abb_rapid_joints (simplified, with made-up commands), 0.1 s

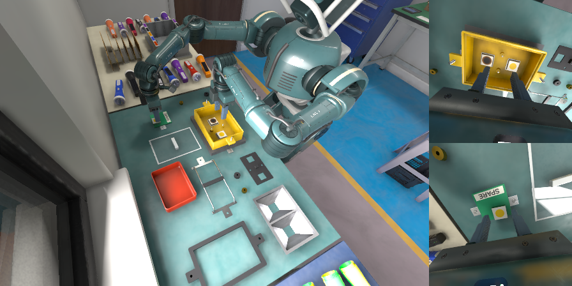R joints 96 18 -103 58 -80 84 -138, 597 -142 52, 0 -1 -100, 7 100 -1, 47. L joints 91 16 -81 107 94 -99 91, 367 2 111, 0 1 -100, 0 100 1, 46. Torso joints 239. Base. Camera 677 506 690, -30 -52 -80, -90 44 5
T_ROB_R: MoveAbsJ [95.8,18.4,-102.9,57.7,-80.0,83.7,-137.8], v10, fine, tool0;
T_ROB_R: g_MoveTo 46.9;
T_ROB_L: MoveAbsJ [91.4,16.2,-81.5,106.9,93.9,-98.8,91.0], v10, fine, tool0;
T_ROB_L: g_MoveTo 45.7;
Set_torso [239.3];
Set_base [0.0,0.0,0.0];

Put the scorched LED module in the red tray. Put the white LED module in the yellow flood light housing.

T_ROB_R: MoveAbsJ [95.8,18.4,-102.9,57.7,-79.9,83.8,-137.9], v10, fine, tool0;
T_ROB_L: MoveAbsJ [89.3,10.7,-83.9,101.6,90.4,-96.3,90.7], v300, fine, tool0;
Set_base [-0.1,-0.2,0.0];
